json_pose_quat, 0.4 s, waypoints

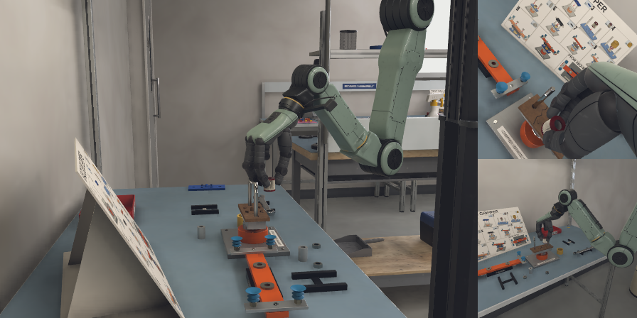R 449 298 158, 0 0 -100, 85 53 0, 19, tips 20 36 149, 30 73 150, 8 76 150, -14 49 73. Base. Camera 426 1383 389, 9 -98 -17, -100 -9 -1
{"arm": {"position": [0.449, 0.298, 0.158], "rotation": [0.002, 0.483, 0.876, 0.000], "gripper": 0.019, "thumb": [0.020, 0.036, 0.149], "index": [0.030, 0.073, 0.150], "middle": [0.008, 0.076, 0.150], "ring": [-0.014, 0.049, 0.073]}, "base": [0.000, 0.000, 0.000]}

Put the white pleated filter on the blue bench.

{"arm": {"position": [0.385, 0.285, 0.101], "rotation": [-0.002, 0.600, 0.800, 0.002], "gripper": 0.005, "thumb": [0.021, 0.045, 0.147], "index": [0.030, 0.069, 0.149], "middle": [0.008, 0.071, 0.148], "ring": [-0.014, 0.050, 0.068]}, "base": [0.000, 0.000, -0.001]}
